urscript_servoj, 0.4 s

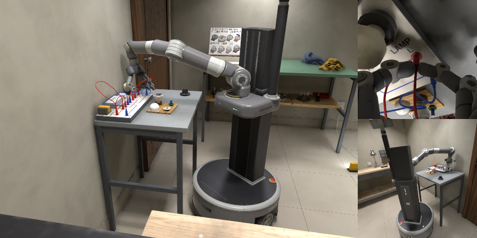R joints 27 64 -68 64 18 119 54, 434 -521 859, 0 22 -98, -100 -3 -1, 3, tips 0 -16 159, 30 98 175, 0 11 161, -30 98 175. Torso joints 607. Base. Camera 1254 1045 1396, -54 -74 -39, -80 59 -1
servoj([0.4737, 1.1125, -1.1850, 1.1126, 0.3144, 2.0708, 0.9425])
rq_move(249)
set_thumb([0.000, -0.016, 0.159])
set_index([0.030, 0.098, 0.175])
set_middle([0.000, 0.011, 0.161])
set_ring([-0.030, 0.098, 0.175])
set_torso([0.607])
set_base([0.000, 0.000, 0.0000])

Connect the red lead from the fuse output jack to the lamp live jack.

servoj([0.4789, 1.0982, -1.1830, 1.0971, 0.2873, 2.0940, 0.9400])
rq_move(204)
set_thumb([0.000, -0.028, 0.159])
set_index([0.030, 0.125, 0.157])
set_middle([0.000, 0.026, 0.160])
set_ring([-0.030, 0.125, 0.157])
set_base([0.000, 0.000, 0.0004])
